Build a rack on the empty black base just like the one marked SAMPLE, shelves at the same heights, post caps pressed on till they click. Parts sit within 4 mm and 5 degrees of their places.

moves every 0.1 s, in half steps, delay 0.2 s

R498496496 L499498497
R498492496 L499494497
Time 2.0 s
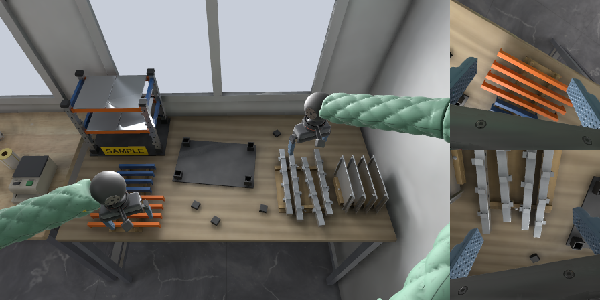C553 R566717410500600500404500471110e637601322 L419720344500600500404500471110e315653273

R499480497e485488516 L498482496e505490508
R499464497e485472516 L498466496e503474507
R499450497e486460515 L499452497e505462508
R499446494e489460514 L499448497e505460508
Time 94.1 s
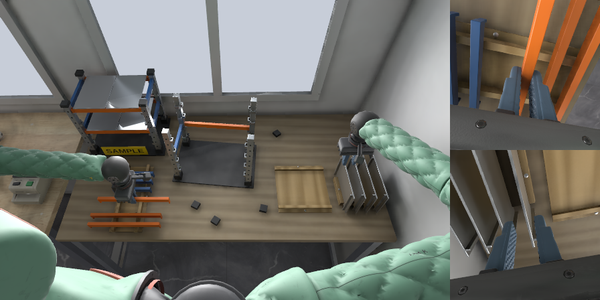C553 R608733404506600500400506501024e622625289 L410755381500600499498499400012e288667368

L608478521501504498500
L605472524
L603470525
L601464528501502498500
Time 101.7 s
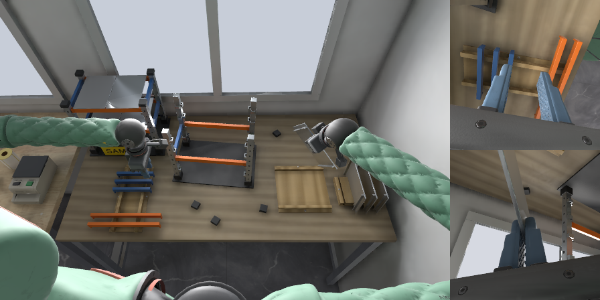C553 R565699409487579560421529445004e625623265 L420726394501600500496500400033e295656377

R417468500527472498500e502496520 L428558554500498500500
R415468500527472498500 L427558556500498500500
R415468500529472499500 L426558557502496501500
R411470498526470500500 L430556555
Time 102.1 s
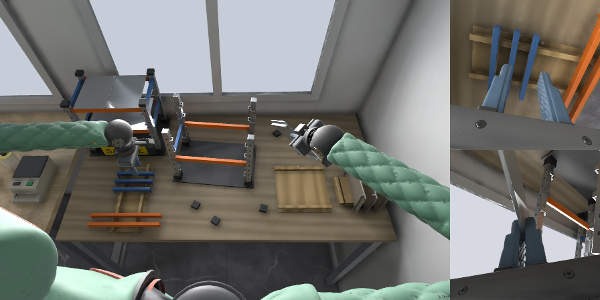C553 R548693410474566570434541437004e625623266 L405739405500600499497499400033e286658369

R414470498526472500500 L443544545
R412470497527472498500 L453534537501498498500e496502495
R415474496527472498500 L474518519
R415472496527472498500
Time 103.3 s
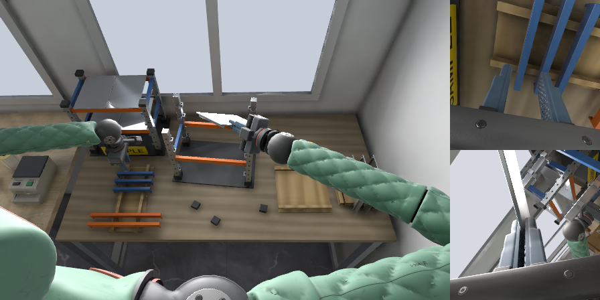C553 R494678410429525566476580445004e621635288 L391750417501600500500500400033e281658365

R414478498527472498500
R415478500526472500500
R417482507528472501500
R426488512527472498500
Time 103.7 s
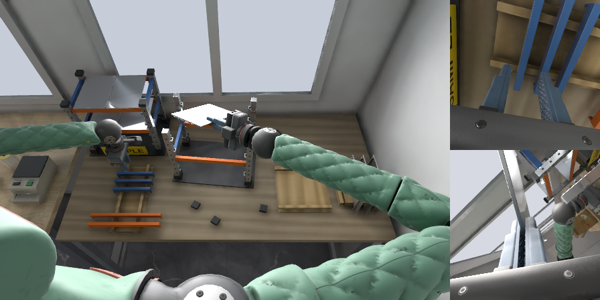C553 R476674410417514554487590458004e616643300 L391750417501600500500500400033e281658365

R443500523527472498500
R468510532529472499500e462536564
R502522539529472499500e468538546
R528528539527472498500
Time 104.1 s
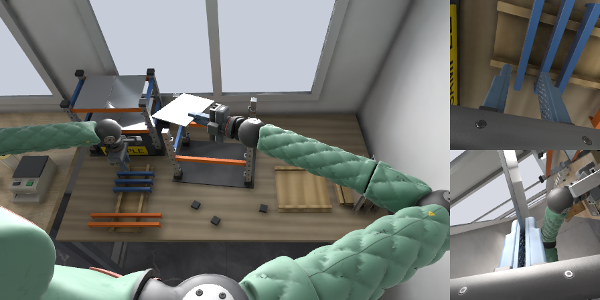C553 R464674416407505537495597475004e610650313 L391750417501600500500500400033e281658365

R545534538526472500500
R548538533524476499500
R542546527522480499500
R529554521517486499500
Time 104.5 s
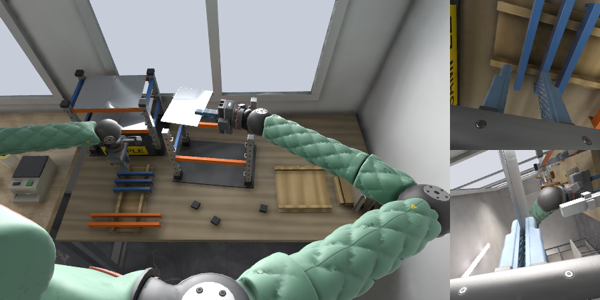C553 R472682424402501518500600493004e606655318 L391750417501600500500500400033e281658365

R514564511510492499500
R502568504504498500500
R498572499503500499500
R498574496504500500500e473542516
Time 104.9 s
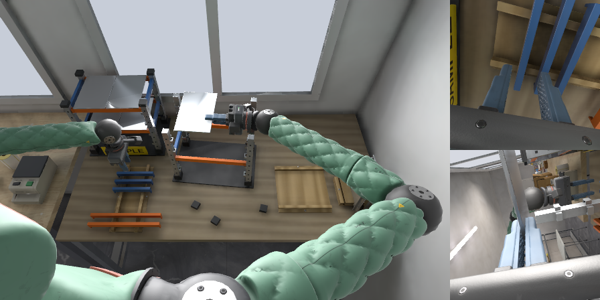C553 R476696427401500511500600501004e602662321 L391750417501600500500500400033e281658365

R497574498e472542518
R498576499e470546517
R497574501504502500500e469546516
R496570500e469544516
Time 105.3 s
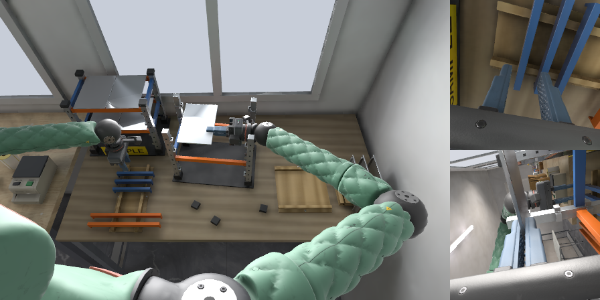C553 R476713427401500511500600503004e598670322 L391750417501600500500500400033e281658365

R491556499e469538519
R487544499e469536519
R486526500
R488516500
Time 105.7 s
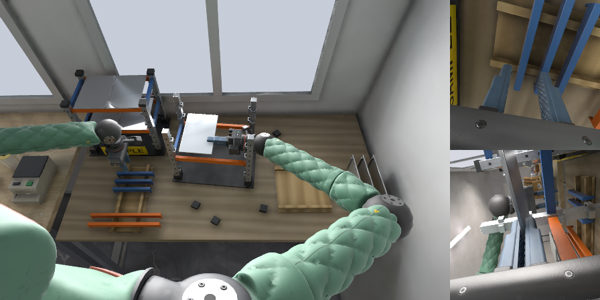C553 R475726428401500511500600505004e594677323 L391750417501600500500500400033e281658365

hold
R497498498502500501500
hold
hold
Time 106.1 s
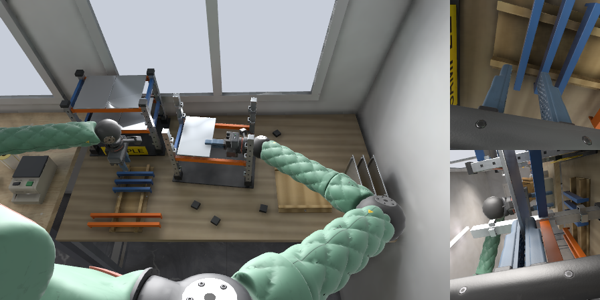C553 R473728428401500512501600505004e593679324 L391750417501600500500500400033e281658365

hold
hold
L501498498
hold
L501496498
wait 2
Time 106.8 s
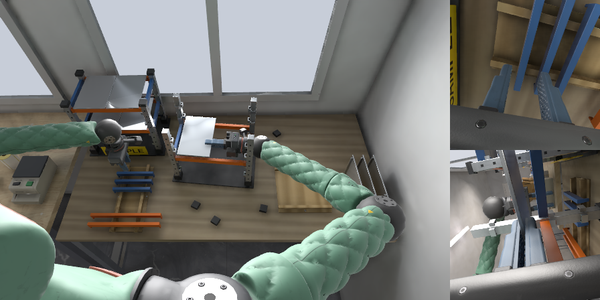C553 R473728428401500512500600505004e593679324 L391750417501600500500500400033e281658365

R500502496
R500508496502498501500
R500510496
R499510494
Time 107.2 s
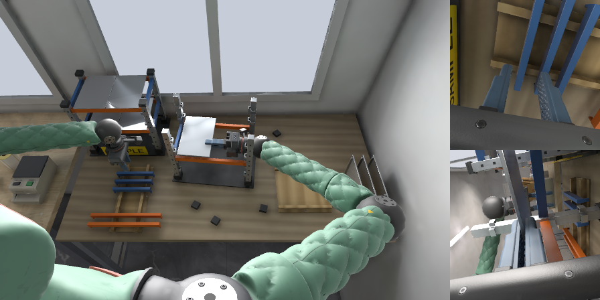C553 R473729428401500511500600505004e592679324 L391750417501600500500500400033e281658365

R500506493498500499500
R498502492496500500500
R499500494494500501500
R499502497493500503500
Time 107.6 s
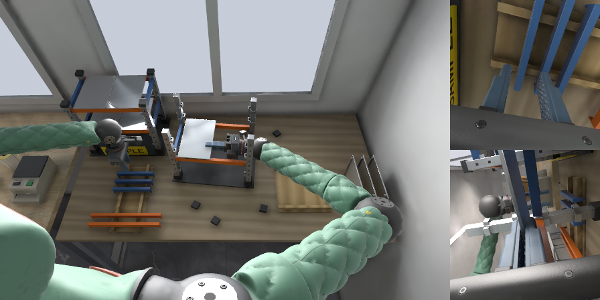C553 R473731427401500511501600504004e592680324 L391750417501600500500500400033e281658365

R500504500
R500504500
hold
R499496497500500500500
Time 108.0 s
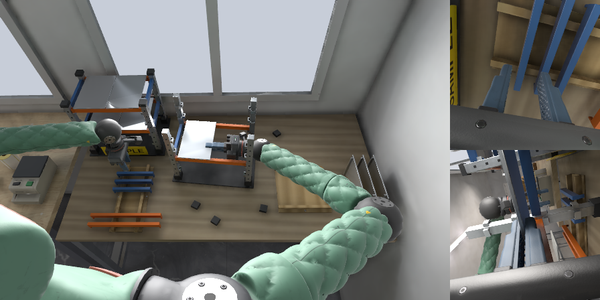C553 R473733427401500511500600500004e592680324 L391750417501600500500500400033e281658365

R499496497
hold
R498498499500500500510
R498496499500500500509
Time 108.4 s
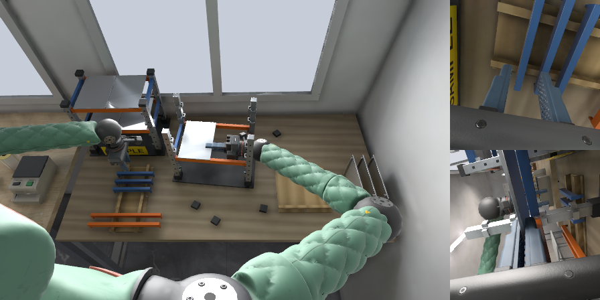C553 R473733427401500511500600500004e592680324 L391750417501600500500500400033e281658365

hold
R501498498
R502498497
R512498496
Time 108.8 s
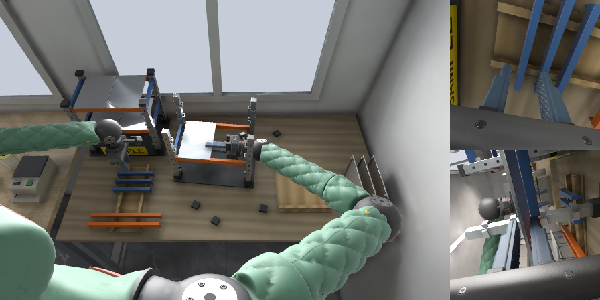C553 R473733427401500511500600500013e591680324 L391750417501600500500500400033e281658365

R525498494
R543498496500500496500
R558500499500500493500
R579506505499498483500e518460505
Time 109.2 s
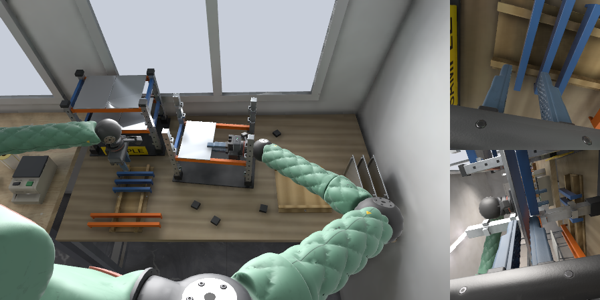C553 R477733427401500511500600500013e593679322 L391750417501600500500500400033e281658365

R594512512500498474511e520448510
R603512517500498467500e519444512
R611518518497498463500e518440513
R612516517498498461500
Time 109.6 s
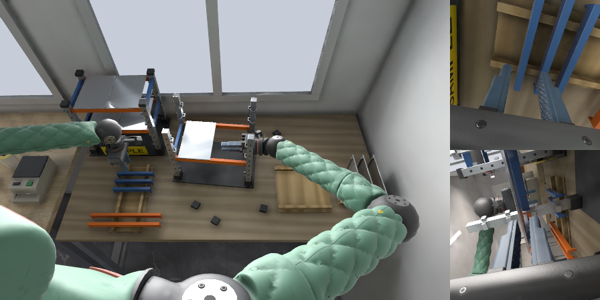C553 R494736429402514510514599500013e600668321 L392750417501600500500500400033e281658365

R615512513498498461500
R617508505497498460500
R617504498497498460500
R616496488498498458500e515442498
